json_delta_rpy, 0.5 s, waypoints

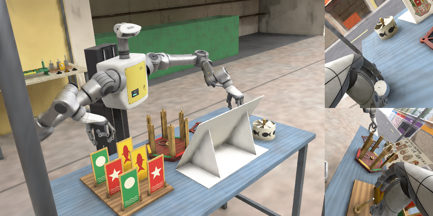R 279 -553 157, 7 2 -100, 70 71 6, 43, tips 14 22 134, 25 80 135, 6 80 136, -11 44 71. L 641 245 33, 0 0 -100, -95 32 0, 32, tips 14 -25 134, 26 -73 135, 6 -74 135, -11 -44 69. Base. Camera 1072 -1432 728, -45 82 -36, 89 46 -7

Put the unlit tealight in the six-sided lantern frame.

{"right": {"position": {"x": -0.1, "y": 0.0, "z": 0.0}, "thumb": {"thumb_x": 0.0, "thumb_y": -0.3, "thumb_z": 0.0}, "index": {"index_x": 0.0, "index_y": 0.4, "index_z": 0.2}, "middle": {"middle_x": 0.0, "middle_y": 0.1, "middle_z": 0.1}, "ring": {"ring_x": 0.0, "ring_y": 0.0, "ring_z": 0.1}}, "left": {"position": {"x": 0.5, "y": -0.2, "z": 9.9}, "rotation": {"roll": 0.0, "pitch": 0.1, "yaw": 0.0}, "grip": 0.17, "thumb": {"thumb_x": 0.7, "thumb_y": -8.0, "thumb_z": -1.6}, "index": {"index_x": -0.8, "index_y": 5.1, "index_z": -1.0}, "middle": {"middle_x": 0.0, "middle_y": 4.3, "middle_z": -1.6}, "ring": {"ring_x": 0.0, "ring_y": -1.0, "ring_z": -5.8}}}
